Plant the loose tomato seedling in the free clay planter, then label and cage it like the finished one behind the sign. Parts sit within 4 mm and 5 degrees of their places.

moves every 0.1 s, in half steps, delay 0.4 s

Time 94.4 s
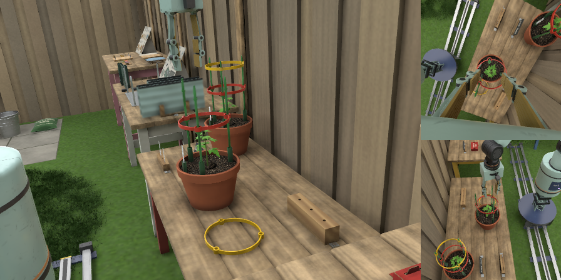C520 R477546567501600501583499556067e414389497

R507576417496516499500
R506584421498516499497
R503588426498516499500
R502590430496518499496
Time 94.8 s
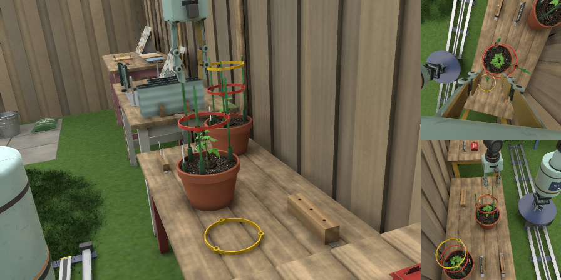C520 R481554545500600501589500545059e418387488

R502594436496518499500
R501596442498516499500
R499600448499516498497
R498602452499516498494
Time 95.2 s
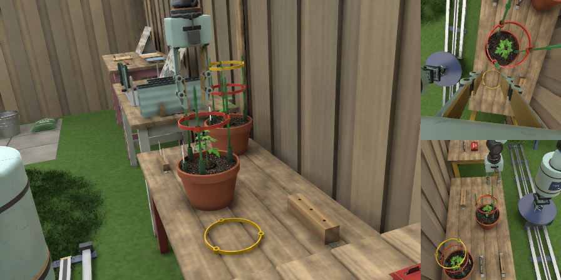C520 R482571528500600501594500534053e427391486

R497604456498516499500
R499604458498516499497
R497608464499516498500
R498608468499516498497
